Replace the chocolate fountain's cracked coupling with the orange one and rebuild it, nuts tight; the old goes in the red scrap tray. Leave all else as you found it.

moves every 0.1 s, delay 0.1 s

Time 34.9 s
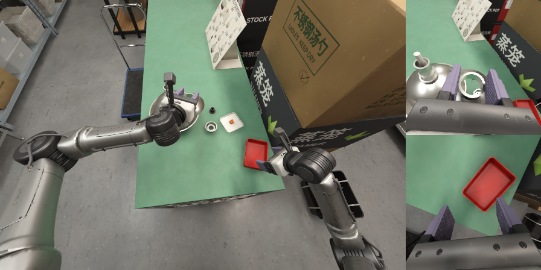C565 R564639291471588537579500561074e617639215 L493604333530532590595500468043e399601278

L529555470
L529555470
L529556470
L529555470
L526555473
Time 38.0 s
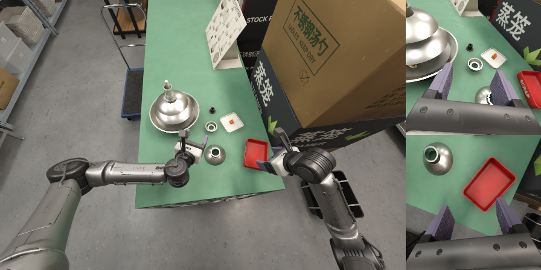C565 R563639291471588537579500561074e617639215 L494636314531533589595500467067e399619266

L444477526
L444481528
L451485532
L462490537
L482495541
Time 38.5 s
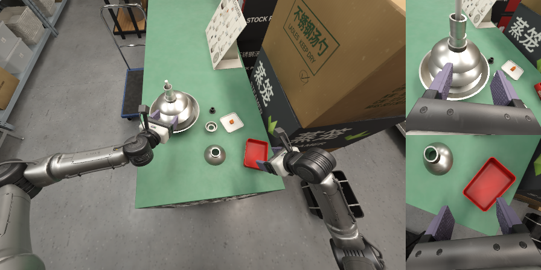C565 R563639290471588537579500561074e617639215 L466624328531533589595500467067e376601258

L500501541
L510503535
L510503526
L506502513
hold
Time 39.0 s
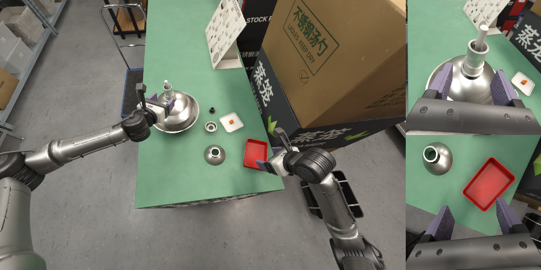C565 R564639291471588537579500561074e617639215 L463623347531533589595500467067e380598264

L500501500
hold
L501501501
L503505507
L506509514
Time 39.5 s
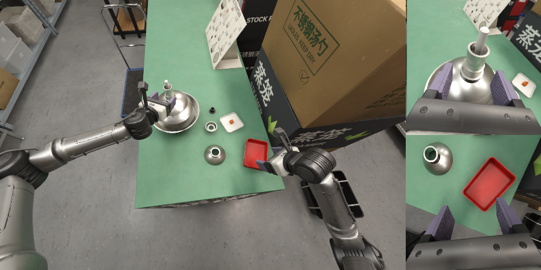C565 R564639291471588537579500561074e617639215 L464624349531533589595500467067e381598265

L508510517
L507510517
L505508515
L503506511
L502502506
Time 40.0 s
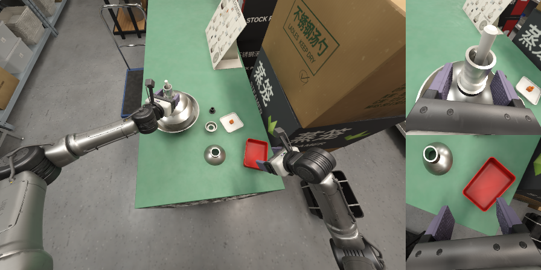C565 R564639291471588537579500561074e617639215 L467629357531533589595500467067e387601269

hold
L500500500
hold
L500500500500499500460
L500500500500499500460
L501500500500500500460
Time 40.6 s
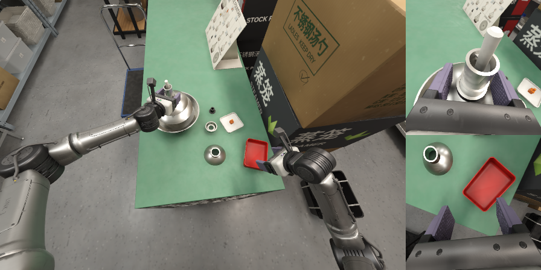C565 R564639291471588537579500561074e617639215 L467629358530533589595500468067e388602270

hold
L500500500
L500500500500500500460
L500500500500500500460
L500500500500500500490
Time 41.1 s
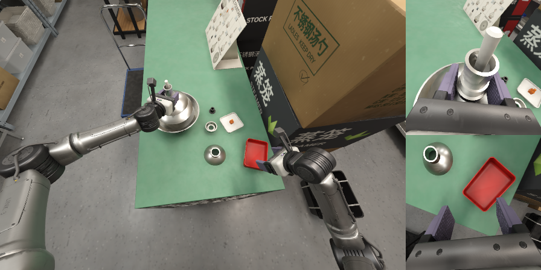C565 R564639291471588537579500561074e617639215 L468629358530533590595500468049e388602270

L500499500500500500490
L500492500500500500490
L500482500
L500468500
L499457500
L500450500
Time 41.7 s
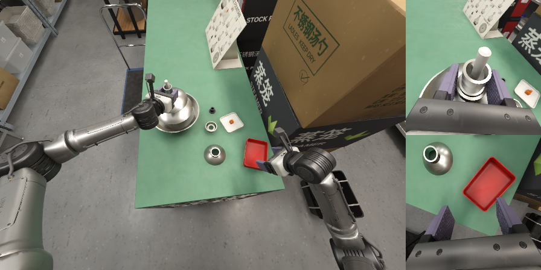C565 R564639290471588537579500561074e617639215 L468622358530533589595500468049e387598271

L501448500
L503448498
L507452493501500500500e499472507
L523469477
L540488461
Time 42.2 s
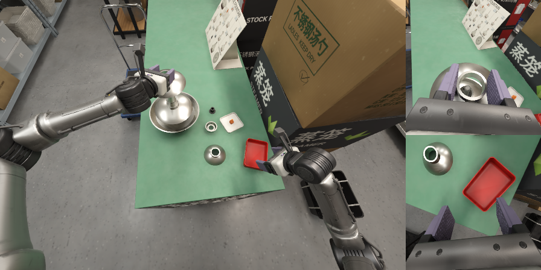C565 R564639291471588537579500561074e617639215 L469596357530533590595500468049e384583274

L550503451500500500500
L550512450
L546525454
L542537459
L539546462
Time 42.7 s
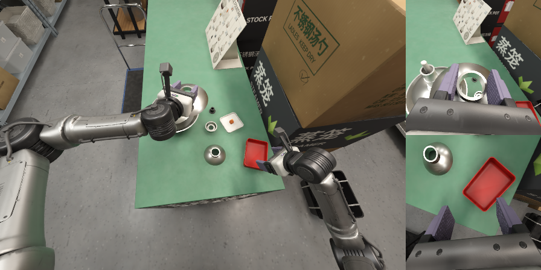C565 R563639291471588537579500561074e617639215 L492598334530532590595501468049e397589282

L536550463
L534552465
L533552466
L529553470
L523553477e525531488
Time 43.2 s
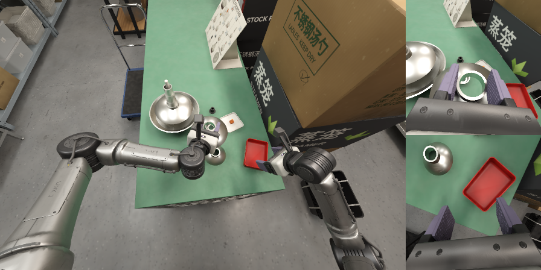C565 R563639291471588537579500561074e617639215 L511624315530532590595501468049e416610282

L514554486
L506552493
L501549497
L499543499
L499531501
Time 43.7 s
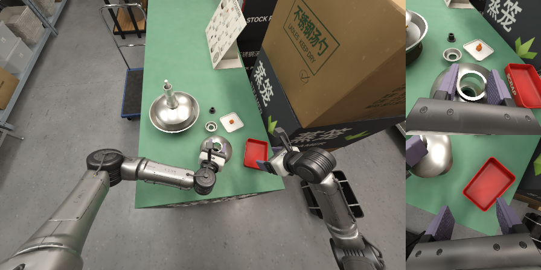C565 R564639290471588537579500561074e617639215 L518652308530532590595500468049e424624274

L500520501
L500509500
hold
hold
hold
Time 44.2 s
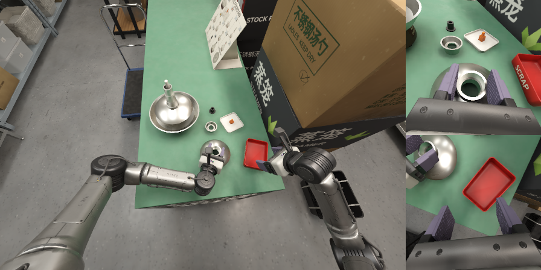C565 R564639291471588537579500561074e617639215 L518661309530532590595500468049e425628271

hold
L500501499
hold
hold
L500501499500500500524
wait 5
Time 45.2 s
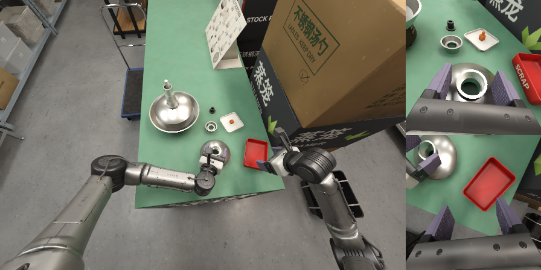C565 R564639290471588537579500561074e617639215 L518661308530532590595500468073e425628271

L499493498
L498481494
L490469495e488487508
L478462500e477480510
L463463509
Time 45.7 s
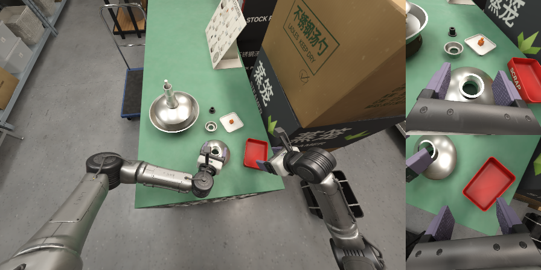C565 R564639290471588537579500561074e617639215 L515652306530532590595500468073e422625273

L450469519
L442475526
L439479529
L438482529
L438486529e448463480
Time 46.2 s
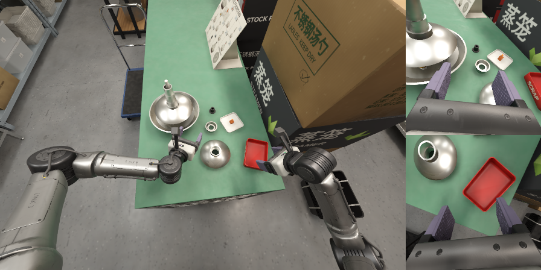C565 R564639291471588537579500561074e617639215 L487637317530532590595500468073e396610272

L440489532
L446492536
L463495540
L487500543
L504503542
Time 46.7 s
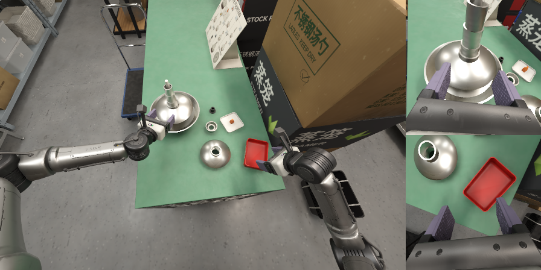C565 R563639290471588537579500561074e617639215 L461633336530532590595500468073e376594262

L510503534
L508502522
L504502509
hold
hold
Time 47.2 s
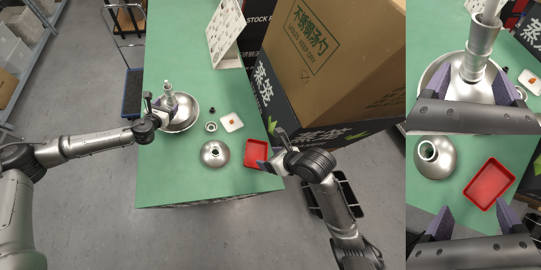C565 R564639291471588537579500561074e617639215 L464634348530532590595500468073e382594268

hold
L503505507
L506509515
L507510518
L506509517
L505508514
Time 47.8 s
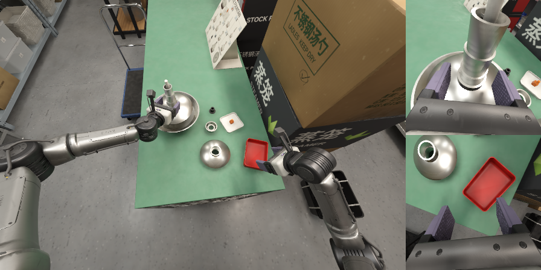C565 R564639291471588537579500561074e617639215 L466637353530532590595500468073e386596271

L504505511
L503502506
hold
L499500500
hold
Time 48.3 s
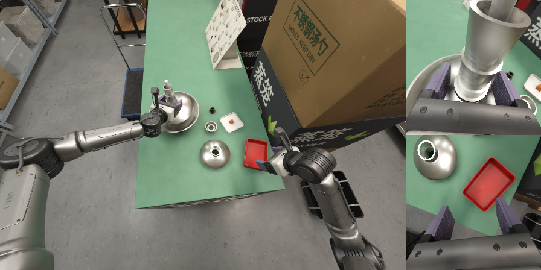C565 R564639291471588537579500561074e617639215 L468640358530532590595500468073e390598273

L500500500499500500460
L500500500499500500460
L500500500500500500460
hold
hold
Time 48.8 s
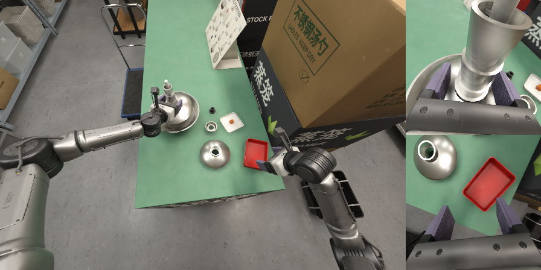C565 R564639291471588537579500561074e617639215 L468640358530533590595500468073e390598273

L500500500500500500460
L500500500500500500460
L500500500500500500490
L500498500500500500490
L500492500500500500490
L500482500
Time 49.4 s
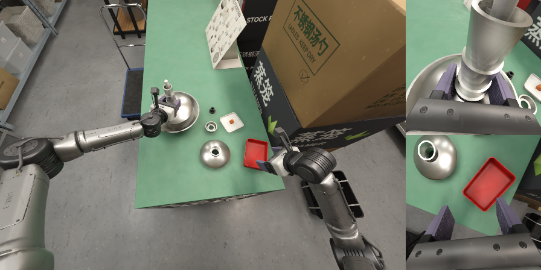C565 R564639291471588537579500561074e617639215 L468640358530533590595500468055e390598273

L500469501
L500458501e493471505
L500451501
L500448501
L500448500
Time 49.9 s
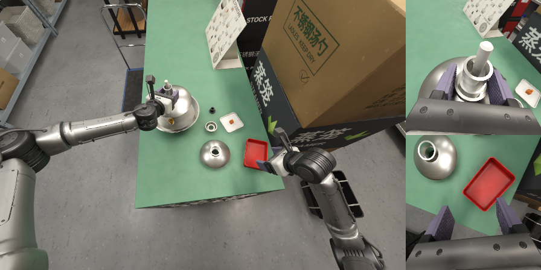C565 R564639291471588537579500561074e617639215 L467623358530533590595500468055e386587275

L501448500
L502448499
L507451495
L523468478
L539487461
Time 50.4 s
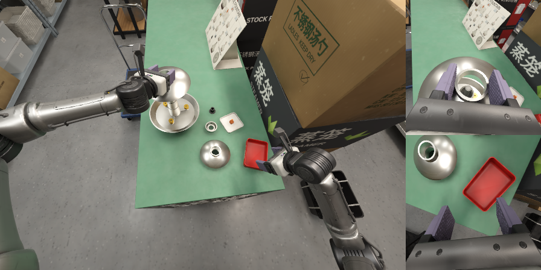C565 R563640291471588537579500561074e617639215 L469596357530533590595500468055e384571276

L549499452
L550504451500500500500e533507521
L548515453e538511522
L545527455
L541540459
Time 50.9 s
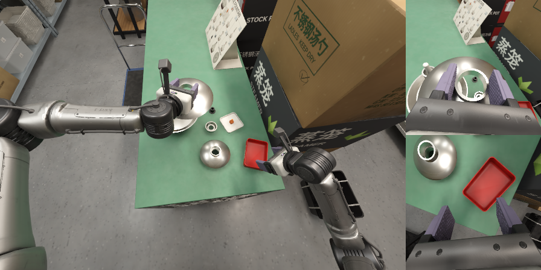C565 R563639291471588537579500561074e617639215 L492595334530533590595501468055e397572285

L537547463
L534551465
L533551467
L528553471
L522553477
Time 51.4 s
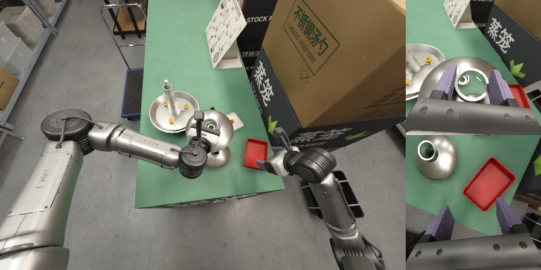C565 R563639291471588537579500561074e617639215 L512619315530533590595500468055e419592290

L513553486
L506551493e510526490
L501548498
L499542500
L499531500
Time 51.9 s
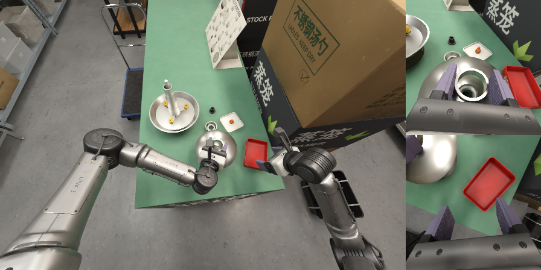C565 R564639290471588537579500561074e617639215 L518647308530533590595500468055e428609285

L500519500
L500508500
L500502500
hold
hold
L499499499
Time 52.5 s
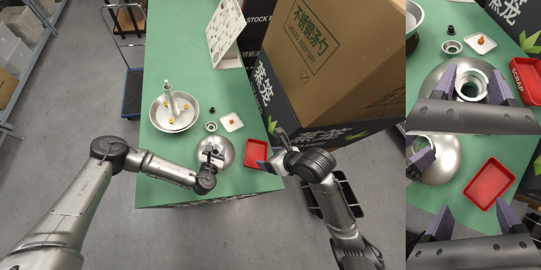C565 R564639290471588537579500561074e617639215 L518657308530533590595500468055e429614283

hold
L500500499
hold
hold
hold
L500500500500500500517
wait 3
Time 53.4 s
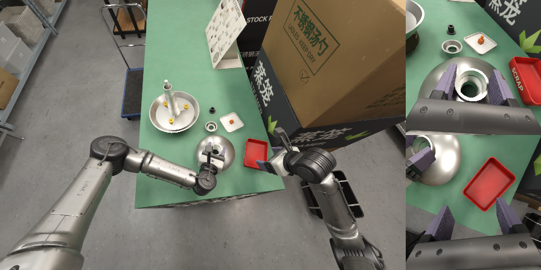C565 R564639290471588537579500561074e617639215 L518657308530533590595500468055e429614282

hold
hold
hold
hold
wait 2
L499493498
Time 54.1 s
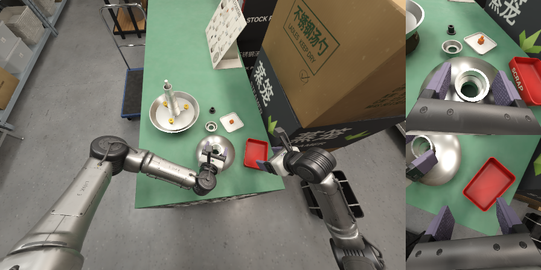C565 R564639291471588537579500561074e617639215 L518657308530533590595500468072e429614282

L498482494
L490472494500503500500
L479466498500508500500e468471508
L464470506500515500500e445458505
L450479515500521500500e425451494
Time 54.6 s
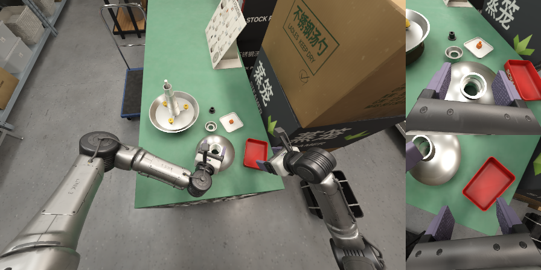C565 R564639290471588537579500561074e617639215 L514646306535533588593500463072e422608285

L442487520500523500500e417452480
L439490523500522500500e422456469
L440492526500518500500e434464464
L440494530500513500500
L441495533500508500500
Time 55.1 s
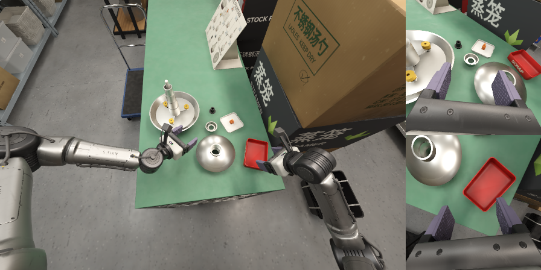C565 R563639290471588537579500561074e617639215 L485638316564533570574500432072e384585273

L442496535
L447497537
L456499537
L470500537
L495503537
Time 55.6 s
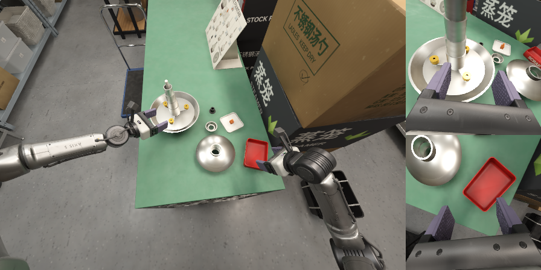C565 R563639290471588537579500561074e617639215 L456636334569533565568500427072e369586256

L517504535
L525503528
L520502519
L510502509
hold
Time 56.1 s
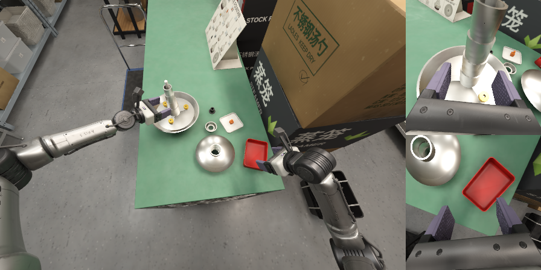C565 R564639291471588537579500561074e617639215 L460638350569533565568500427072e377592264

hold
hold
hold
L507502506
L513505512
L517505514
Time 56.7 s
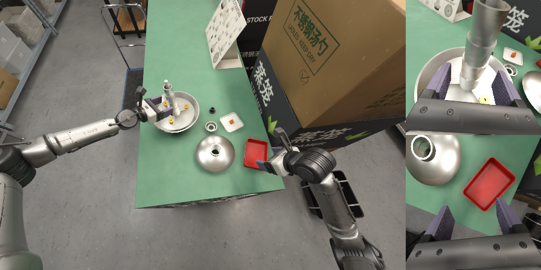C565 R563639290471588537579500561074e617639215 L462638351569533565569500427072e379592266

L515505513
L512504511
L509504509
L505502505
L502501501
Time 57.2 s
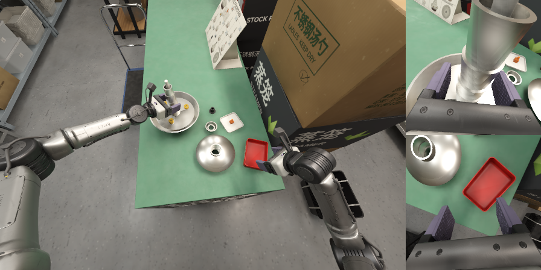C565 R564639291471588537579500561074e617639215 L469641358569533565569500427072e386596271

hold
hold
L500500500500500500460
L500500500500500500460
L500500500500500500460
hold
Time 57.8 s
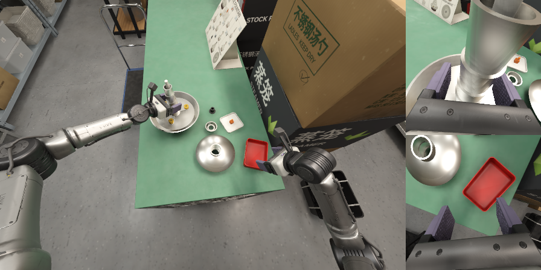C565 R564639291471588537579500561074e617639215 L470641358569533565569500427072e387596272

L500500500500500500460
L500500500500500500460
L500500500500500500460
L500500500500500500490
L500499500500500500490
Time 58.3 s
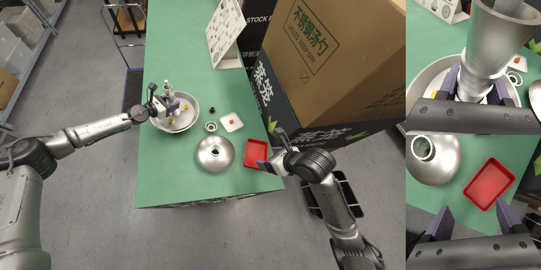C565 R564639291471588537579500561074e617639215 L470641358569533565569500427046e387596272

L500492500500500500490
L500485499
L499481492500497500500
L496479484500494499500e491451508
L493478477500491497500e490453504
L491480471500489497500
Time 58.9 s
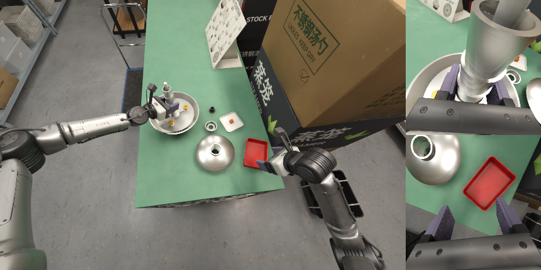C565 R564639290471588537579500561074e617639215 L469639354566535567571501430046e385585275

L489475468501488498500
L489476466501488498500
L491486468502487498500
L492481468503490498500
L494481471503492497500e483505483
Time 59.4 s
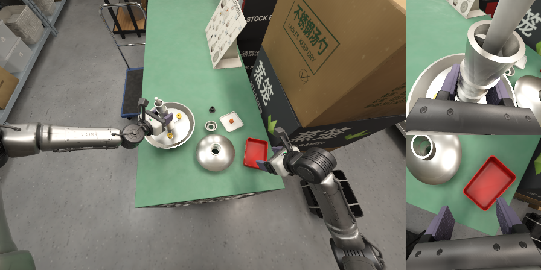C565 R564639290471588537579500561074e617639215 L463637336548536580585501448045e380573273

L495483477502494497500e486506485
L498491491502497498500
L500486499
L498487502
hold
